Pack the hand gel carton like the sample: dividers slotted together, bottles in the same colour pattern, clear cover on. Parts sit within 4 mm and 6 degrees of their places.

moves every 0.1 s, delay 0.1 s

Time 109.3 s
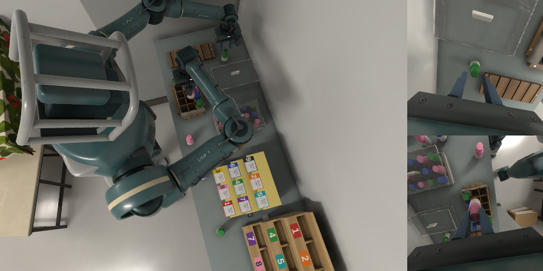C573 R480742374500600499403500474020e517685308 L520769438500600500403501474037e451689423

R498545508
R500533502
R501520500
R501511500
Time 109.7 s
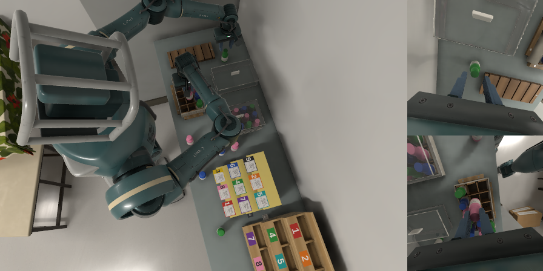C573 R478760379500600500404500474020e511693312 L520769438500600500403501474037e451689423

hold
hold
hold
R500503499 L500503500
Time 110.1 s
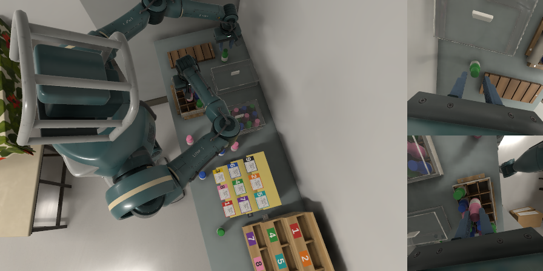C573 R478763379500600500404500473020e511695312 L520769438500600500403501474037e451689423

R500508498 L501507500
R500514498 L501510499
R500518499 L501512499
R500522500 L500514500
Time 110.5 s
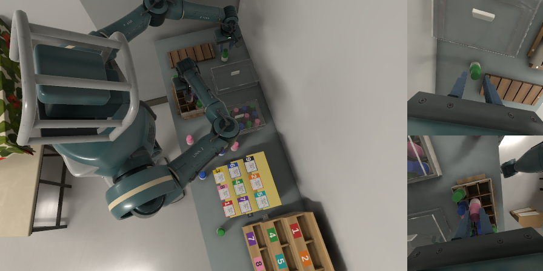C573 R479767378500600500404500473020e510697312 L520772438500600500403500474037e451690422

R500522500 L500514500
R500517500 L500511500
R500510500500500500510 L500508500500500500463
R500505500500500500505
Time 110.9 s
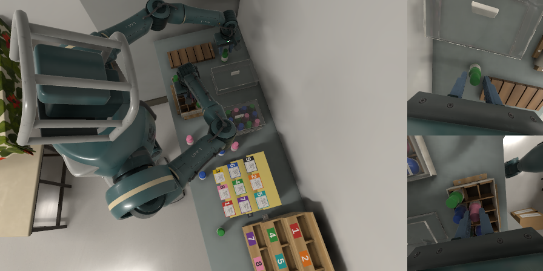C573 R478775378500600500404500473022e508702312 L520777438500600500403500474036e453694420

hold
R500500500
hold
hold
R500499500 L500499500
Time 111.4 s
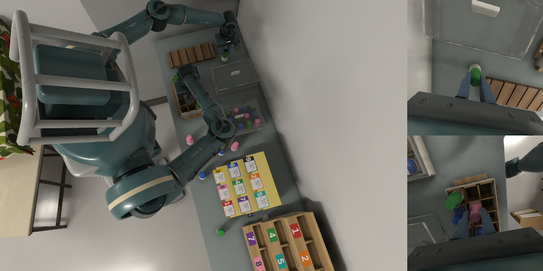C573 R478776378500600500404500473025e508702312 L520778438500600500403500474020e453694420

R500493500 L500494500
R501486498500501500500 L500486500
R502478490499505500500e512487494 L500473500
R503475480499510501512e518486487 L500461500
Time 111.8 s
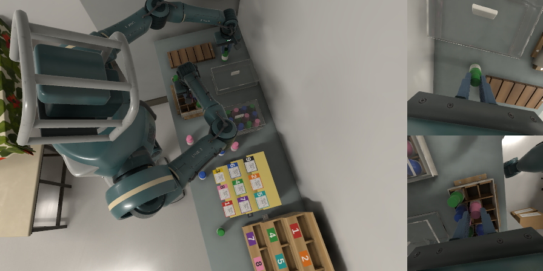C573 R479772378500600500403500475025e509701311 L520774438501600500403501474020e452692421

R506482464497518502500e525492474 L500449500
R509492449496525502500 L499444499
R511499439495530502500 L496447497
R510500436495532503500 L492455492
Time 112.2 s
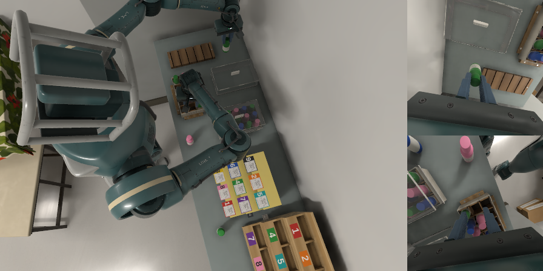C573 R482765358497600496400497509037e521698296 L520751438501600500403501474020e447679428

R510501436494533503500 L482470481
R510500435494533503500e518502441 L473481470e473484515
R510500435494533503500e514500436 L465492461500500501500e469488515
R510500435494533504500e509499431 L461497456e470492513
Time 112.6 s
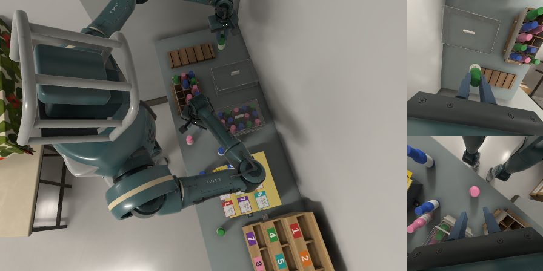C573 R486765331490599492415495553037e529699271 L510741427501600500403501474020e436672434

R510501435494533504500e503498428 L459501454
R510501436494532503500e497494426 L459501455
R510501438495532503500 L459501455
R509502443495530503500 L460501455
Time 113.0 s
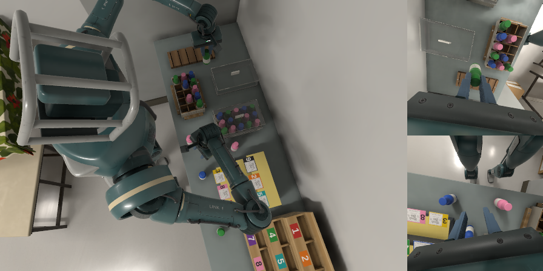C573 R490765308482598492444496583037e529698248 L495741410500600500403501474020e428671437

R507503454496524502500 L461503455
R506504467496517501500 L462507457500500500500
R504505483498509501500 L469516465
R502506494 L478526475e505508499
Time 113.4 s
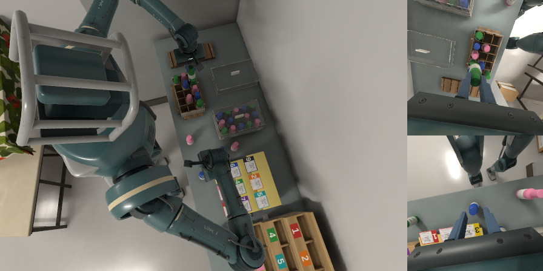C573 R493767290477597494474500596037e521694223 L478744390501600501403501474020e422673438

R500504499 L489536487
R500502500 L496541495
L499537499
L500528500
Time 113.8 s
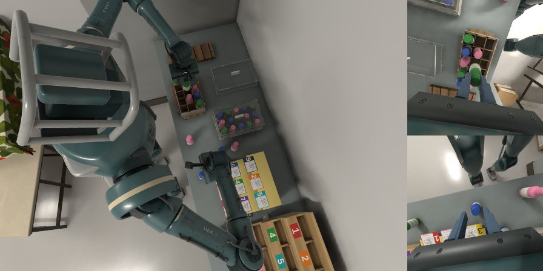C573 R493768290477597494474500596037e521694222 L474758387500600500403500474020e424677438

L501516500
L501508500
hold
hold
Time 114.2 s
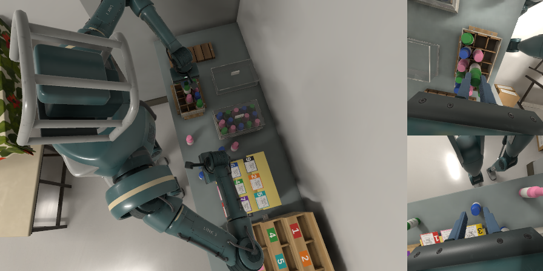C573 R493768290477597494474500596037e521694223 L475764387500600500403500474020e426682437

hold
R500503500 L500503500
R500506500 L501508500
R500510500 L501515500
R501512500 L501519500
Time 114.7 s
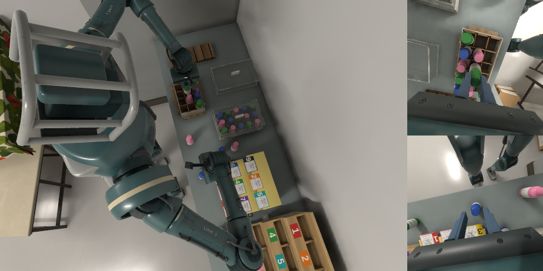C573 R493770290477597494474500596037e521695223 L475766387500600500403500474020e427683436

R501513500 L500521500
R500513500 L500521500
R500511500 L500517500
R500508500500500500463 L500511500500499500510
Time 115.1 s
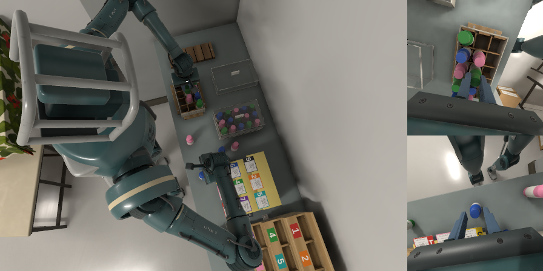C573 R493775290477597494474500596037e521697224 L475774387500600500403500474020e428687436

L500505500500499500505
hold
hold
hold
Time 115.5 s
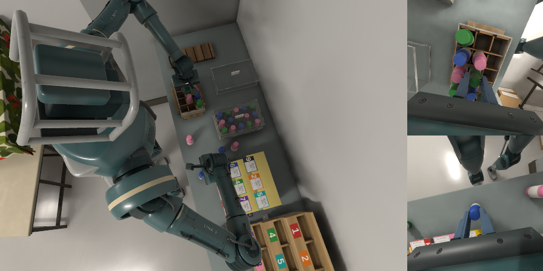C573 R493777290476597494474500596020e521698224 L475777387500600500404500473025e428688435

hold
R500499500 L500499500
R500493500 L500494501
R500485501 L499486502
R499471505e505487502 L497474506e491483505
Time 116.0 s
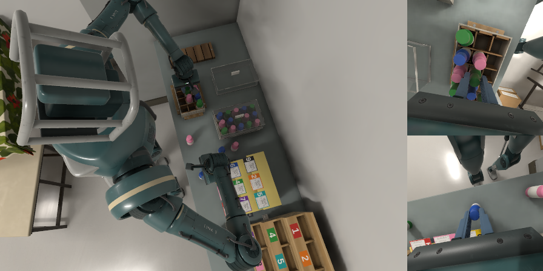C573 R493776290476597494473500596019e521698224 L475776387500600500404500473025e428688435

R498460512 L495465512
R496456527 L490462525
R494460541 L484466539
R492472553 L479476550
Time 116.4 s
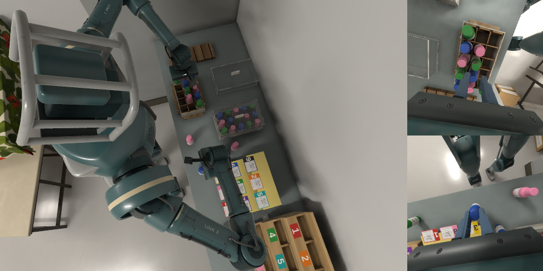C573 R493761295477597494474499596019e524693227 L473763392500600500404500473025e421680438

R490485559 L477488554
R490494562e510505570 L477496556
R490498563 L478500556
R490500564 L479503551
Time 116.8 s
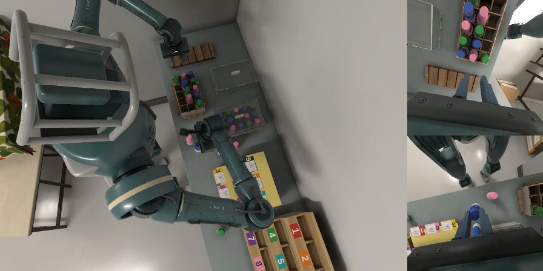C573 R489753319476597493473500596019e531694253 L464757414501600500404501473025e398676440

R490501564 L482504543
R490501564 L488506529
R490503563 L493506517
R491509560501500499500 L497504507
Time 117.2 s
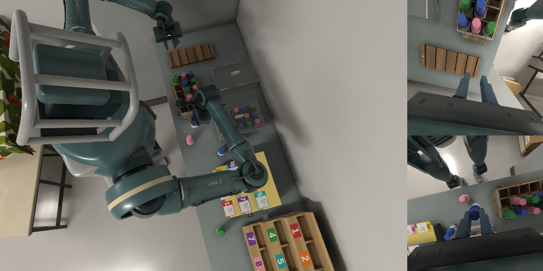C573 R484753349476597493474500596019e526697286 L456759432501600500404500473025e386676438

R492515555e476503548 L499502502
R495520538
R498522522
R500519508
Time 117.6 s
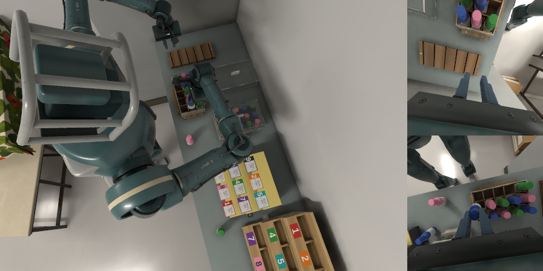C573 R481759368477597493474500596019e517699301 L456759433500600500404500473025e386677438

R501511502
hold
hold
hold
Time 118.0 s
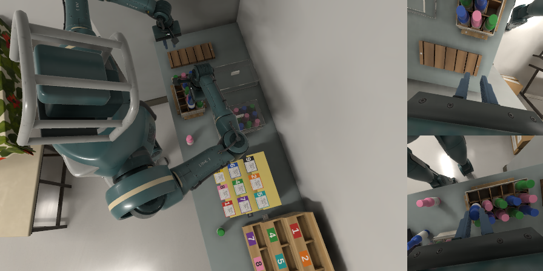C573 R481763369477597494474500596019e517701302 L456759433500600500404500473025e386677438

R501504499
R501508499
R501514499
R501518500
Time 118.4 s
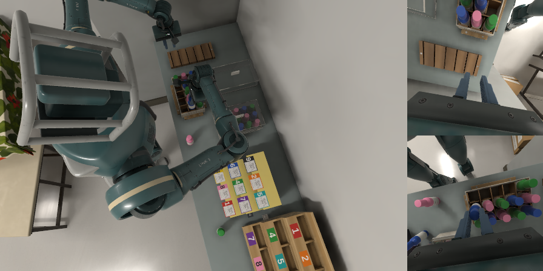C573 R481765369477597494474500596019e516702301 L456759433500600500404500473025e386677438

R500522500
R500522500
R500517500
R500511500500500500510
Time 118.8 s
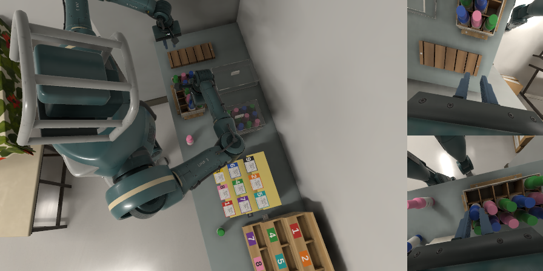C573 R481775369477597494473500596019e514706301 L456759433500600500404500473025e386677438

R500505500500500500506
hold
hold
R500499500 L501500499500501500512
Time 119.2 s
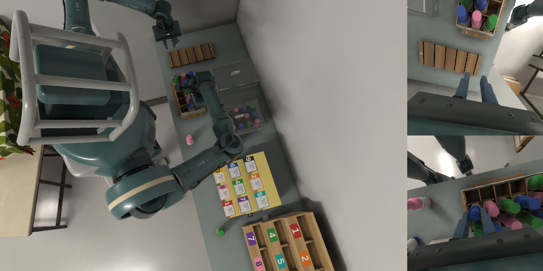C573 R481776369477597494473500596025e513707301 L456759433500600500404500473025e386677438

R500493500 L503500495
R500485500 L506500488
R501473498e509485498 L512501476e518497504
R502465494e513481495 L518502463
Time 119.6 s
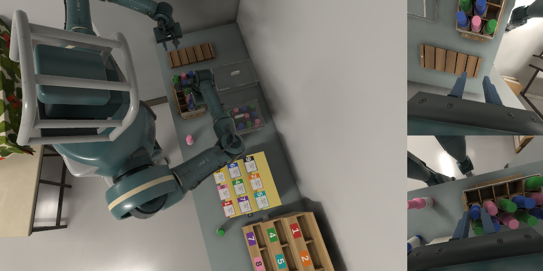C573 R481772369477597494474500596025e514706301 L457759430500600500403500474037e388677438

R504468483 L524502453
R507478470500500500512 L526502447
R510489456 L528502444
R512497446 L528502444
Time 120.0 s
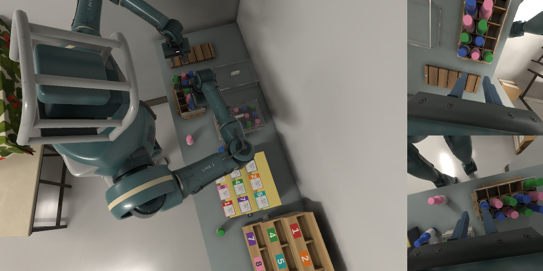C573 R483760360477597494473499596034e521700295 L467760410500600500403500474037e402677440

R513500439e520496444 L528503444e558505492
R514500439 L527502445
R514500438 L527502444
R513501439499500501500 L527502445
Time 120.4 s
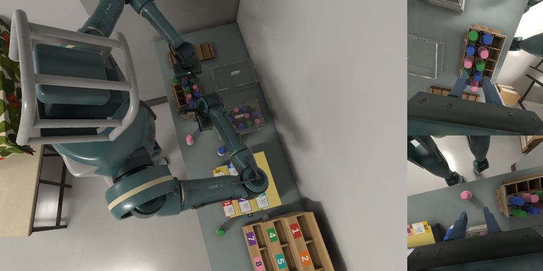C573 R489760336477597495474499596037e529698272 L479761387500600500403500474037e426679437

R513501439 L527502445
R514501439 L527502445e552509468
R514500438 L527502444e550508463
R513500439 L527502445e545507461
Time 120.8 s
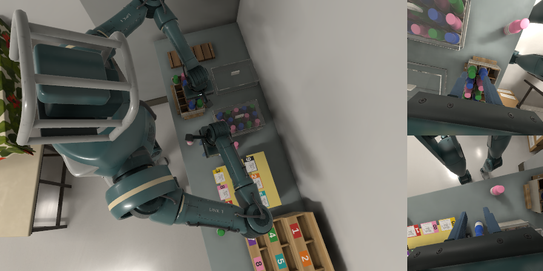C573 R494760310477597494474499596037e529696245 L490762364500600500403500474037e449684426

R514500439 L527502445
R514500439 L528502444
R514500438 L527502444499500500500
R514500439 L526503446
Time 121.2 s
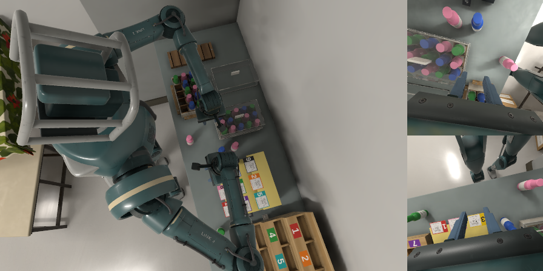C573 R500760284477597494474499596037e520689218 L502763341500600501403500474037e467687407

R514500439 L525505449
R513500439 L523507452
R514501439 L518509463
R514502440 L512511477
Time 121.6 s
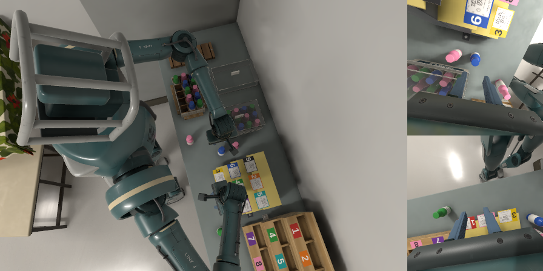C573 R506760256477597494474500596037e496677194 L512766319500600500403500474037e478692382

R514506442 L506510491
R512510447500500500500e470488486 L502507498
R509515460e482496492
R506518477
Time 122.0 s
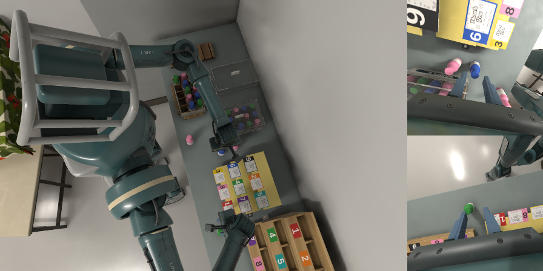C573 R511763236476597494474500597037e485672188 L514769316500600500403500474037e478694379

R503515490
R500509497
R500503500
hold
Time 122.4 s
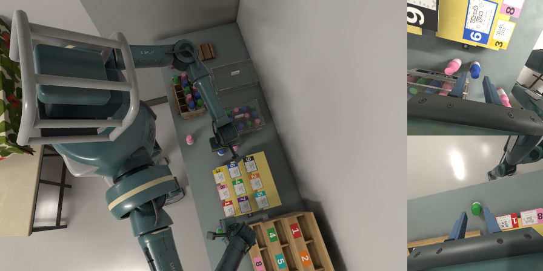C573 R512769232476597494474500596037e484672188 L514769317500600500403500474037e478694379

L500500500
hold
L500501500
L500505501
L499509501
L499514501
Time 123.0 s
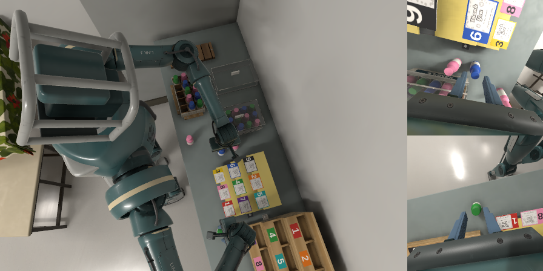C573 R512769232477597494474500596037e484672188 L514771317500600500403500474037e478694379

L500517501
L500517500
L500513500500500500463
L500507500
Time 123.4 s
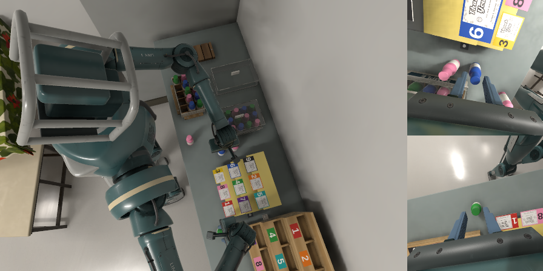C573 R512768232477597494474500596037e484672188 L514777317500600500403500474037e477698378

hold
hold
hold
hold
L500499500
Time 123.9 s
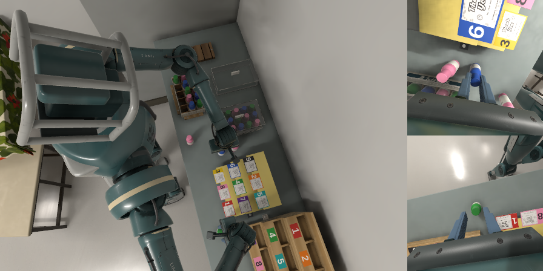C573 R512769232477597494474500596037e484672188 L514778317500600500403500474019e477699378

L500493500
L500485500
L500471500
L500458501
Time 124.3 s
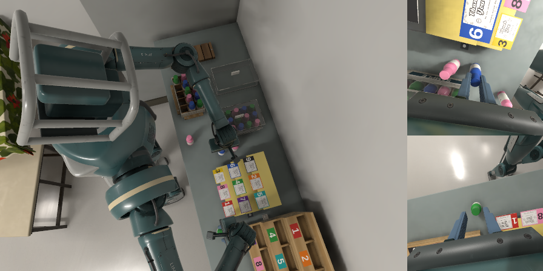C573 R512768232476597494474500596037e484672188 L514774317500600500403500474019e477697378

L498445502
L495441506
L489442515
L482449526
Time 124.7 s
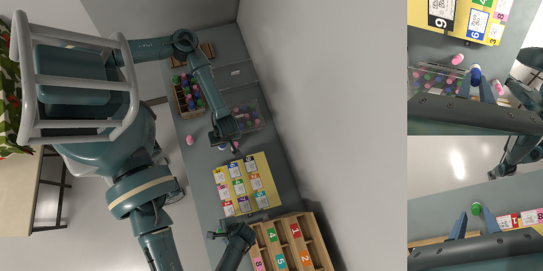C573 R512769232476597494474500596037e484672188 L512751319501600500403500474019e478686383

L474462538
L468476546
L465489551
L464497553
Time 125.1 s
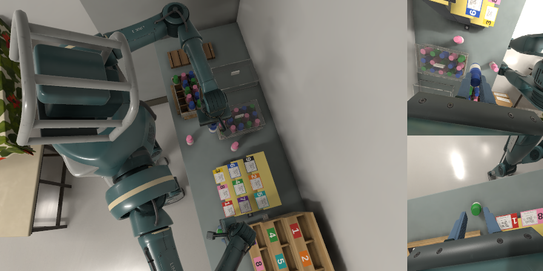C573 R512769232476597494474500596037e484672188 L501737335501600499403501474019e472677401

L463501554
L462502554501500500500
L462502553
L463502552
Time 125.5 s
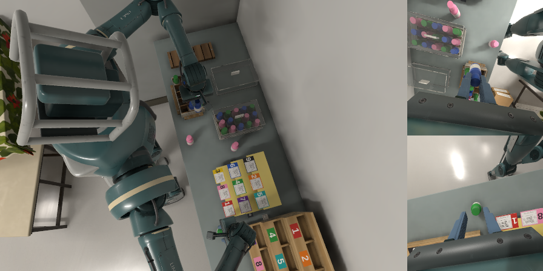C573 R512768232476597494474500596037e484672188 L486736357501600500403501474019e455675421

L464503551
L466506548e438497527
L472519540
L479534531
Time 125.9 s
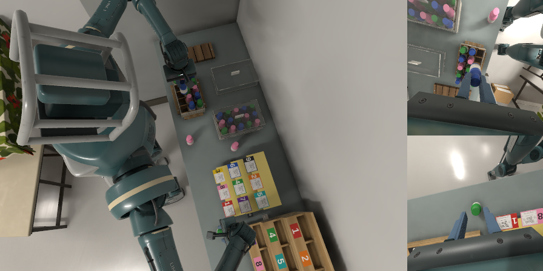C573 R512769232476597494474500596037e484672188 L471738377501600500403501474019e430675436

L487547520500499501500
L493551512
L497544505
L499532501
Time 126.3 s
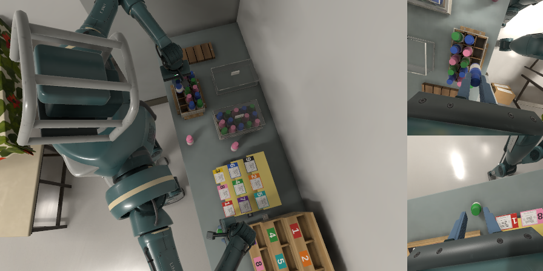C573 R512768232477597494474500596037e484673188 L466757384500600500404500473019e418682439

L500518500
L500509500
hold
hold
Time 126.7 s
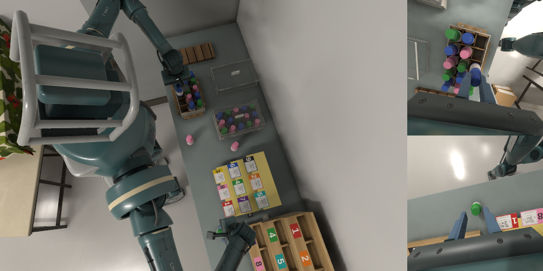C573 R512768232477597494474500596037e484673188 L466764384500600500404500473019e419686438

hold
R500503500 L500503500
R500507500 L499508499
R500510500 L499514499
R500512500 L500518499
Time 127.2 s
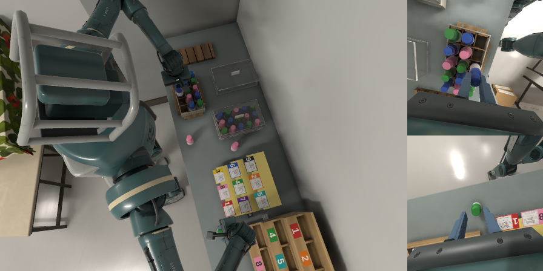C573 R512770232476597494474500596037e485673188 L466766384500600500404500473019e419687438

R500513500 L501522500e506507497
R500514500 L500522500
R500511500 L500517500
R500508500500500499463 L500511500500500500510
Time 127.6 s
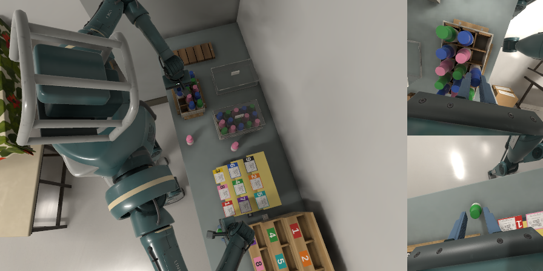C573 R512775232476597494474500596037e488674190 L466774384500600500404500473019e421690437

L500505499500500500506
R500501500500500500500 L500501500
hold
hold
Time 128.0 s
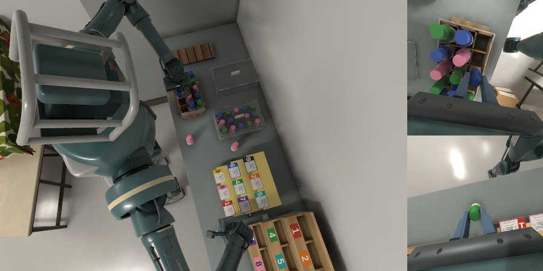C573 R512777232477597494473500596020e489675190 L466777384500600500404500473025e421692436

hold
R500499500 L500499500
R500493500 L500494500
R500485501 L500487501
R499471502 L498474506
